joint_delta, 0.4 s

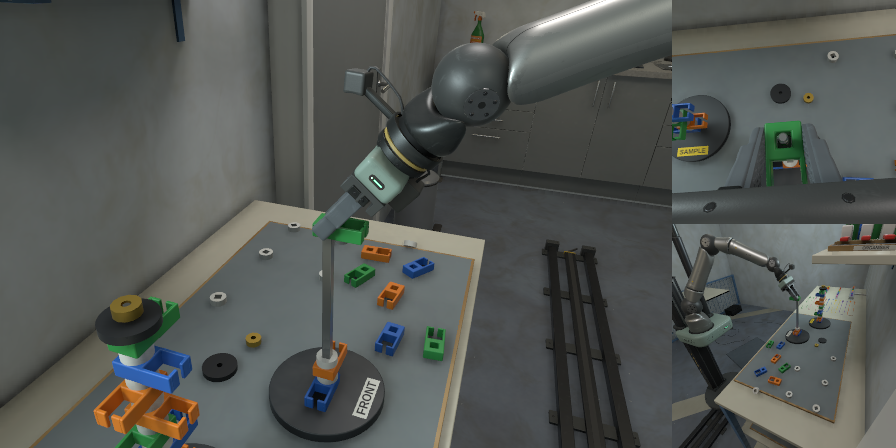R joints -53 29 -36 90 0 29 27, 663 243 299, 64 -1 -77, -2 -100 0, 31. Torso joints 573. Base. Camera 496 734 566, 27 -84 -46, -95 -32 2

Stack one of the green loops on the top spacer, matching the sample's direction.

R502514504520503468505469 B500500500
